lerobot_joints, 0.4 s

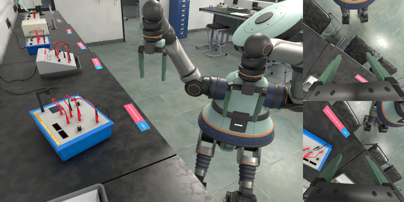R joints -4 147 23 70 -36 115 -172, 337 -366 314, 0 0 -100, 0 100 0, 74. L joints 147 -14 -129 42 -18 105 -134, 409 -45 250, 0 0 -100, 0 100 0, 80. Torso joints 231. Camera 1028 -134 647, -81 -28 -52, -32 95 -1
{"right_j1.pos": -4.1, "right_j2.pos": 146.7, "right_j3.pos": 23.1, "right_j4.pos": 69.8, "right_j5.pos": -36.1, "right_j6.pos": 115.1, "right_j7.pos": -172.4, "right_grip.pos": 92, "left_j1.pos": 146.8, "left_j2.pos": -14.4, "left_j3.pos": -129.2, "left_j4.pos": 42.2, "left_j5.pos": -17.7, "left_j6.pos": 104.9, "left_j7.pos": -134.4, "left_grip.pos": 100, "t1.pos": 230.5}

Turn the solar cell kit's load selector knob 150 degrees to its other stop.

{"right_j1.pos": -8.6, "right_j2.pos": 140.8, "right_j3.pos": 25.1, "right_j4.pos": 65.3, "right_j5.pos": -48.4, "right_j6.pos": 112.3, "right_j7.pos": -165.4, "right_grip.pos": 70, "left_j1.pos": 146.9, "left_j2.pos": -14.3, "left_j3.pos": -129.2, "left_j4.pos": 42.6, "left_j5.pos": -17.6, "left_j6.pos": 104.7, "left_j7.pos": -134.4, "left_grip.pos": 100, "t1.pos": 231.3}
